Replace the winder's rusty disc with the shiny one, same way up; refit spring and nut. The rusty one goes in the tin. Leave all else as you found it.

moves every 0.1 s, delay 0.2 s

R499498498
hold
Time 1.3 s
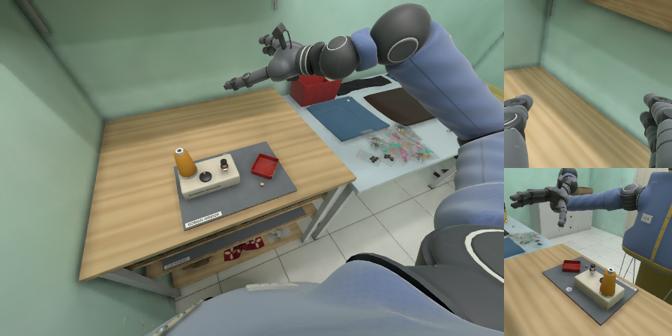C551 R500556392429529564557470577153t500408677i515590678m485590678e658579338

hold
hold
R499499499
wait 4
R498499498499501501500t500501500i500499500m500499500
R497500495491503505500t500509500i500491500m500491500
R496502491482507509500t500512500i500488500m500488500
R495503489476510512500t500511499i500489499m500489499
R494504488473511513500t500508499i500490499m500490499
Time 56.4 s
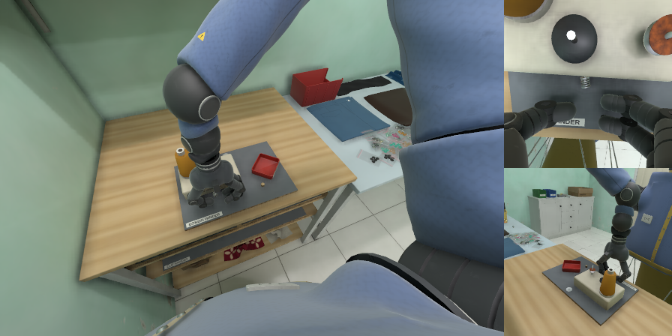C551 R477623319500600500593500537030t500473659i515525660m485525660e551472362

R501455508e533473480
R502462523e537482485
R504474536e536493493
R505488541e529502500
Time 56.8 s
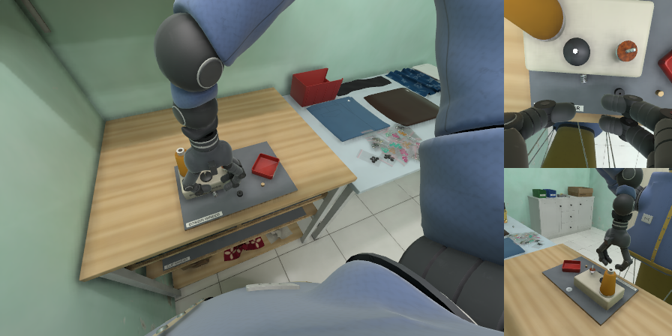C551 R477608324500600501593500537030t500473658i515526660m485526660e563461354

R504496539e520505503
R503502529e512507504
R502504519e507507505
R501504509e503505504
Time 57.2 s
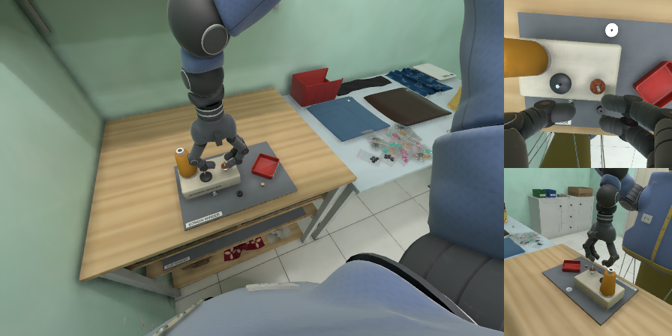C551 R479605339500600499593500537030t500473658i515526660m485526660e572462354

hold
hold
hold
R499506499
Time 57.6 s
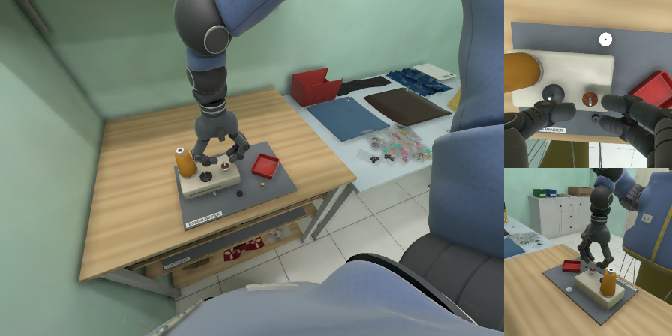C551 R480607342500600500593500537030t500473658i515526660m485526660e573463355

R499513499
R499516499
R499513499t500504500i500495499m500495499
R499509498t500505500
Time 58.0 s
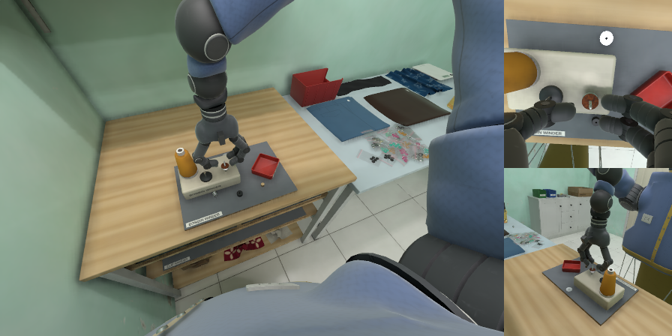C551 R480611342500600500593500537030t500473658i515526660m485526660e571466357

R499505499i500495500m500495500
Rt500503500i500495500m500495500
Rt500502500i500495500m500495500
Rt500503500i500495500m500495500
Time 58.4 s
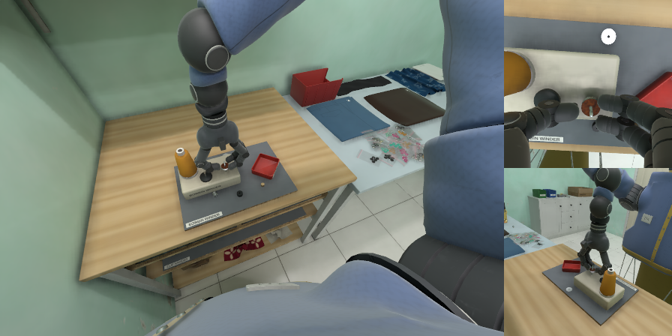C551 R480614342500600500593500537020t500478658i515520660m485520660e570468359

Rt500503500i500495500m500495500
Rt500504500i500495500m500495500
Rt500504500i500495500m500495500
R499500498t500504500i500494500m500495500
